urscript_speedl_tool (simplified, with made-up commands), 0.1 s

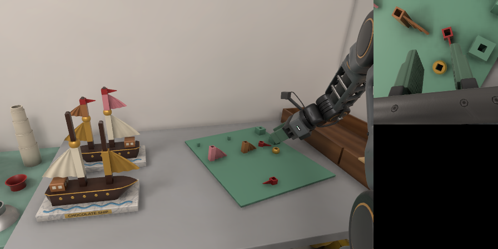R 308 384 758, -63 68 37, 51 0 86, 39. Base. Camera 1240, 0 41 91, 100 0 0

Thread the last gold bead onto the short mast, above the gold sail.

speedl(in_tool([-0.028, -0.002, 0.030, -0.06, 0.00, 0.06]), a=5)
rq_move(150)
set_base([0.000, 0.000, 0.00])
